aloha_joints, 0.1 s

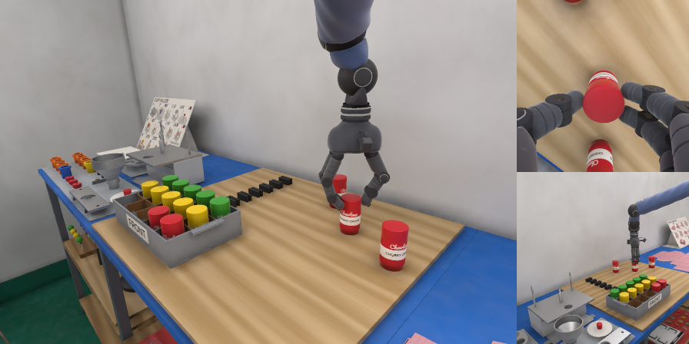R joints 111 25 -124 85 -67 21 3, 884 -186 97, 0 0 -100, -82 57 0, 39, tips 0 -33 176, 15 29 178, -15 29 178. Torso joints 623. Base. Camera 373 -635 388, 49 81 -32, 85 -53 -5
[1.942, 0.440, -2.173, 1.485, -1.165, 0.365, 0.055, 0.26, 0.000, -0.033, 0.176, 0.015, 0.029, 0.178, -0.015, 0.029, 0.178, 0.623, 0.000, 0.000, 0.000]

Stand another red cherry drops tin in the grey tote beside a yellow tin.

[1.942, 0.441, -2.173, 1.485, -1.164, 0.364, 0.055, 0.16, 0.000, -0.029, 0.176, 0.015, 0.027, 0.177, -0.015, 0.027, 0.177, 0.623, 0.000, 0.000, 0.000]
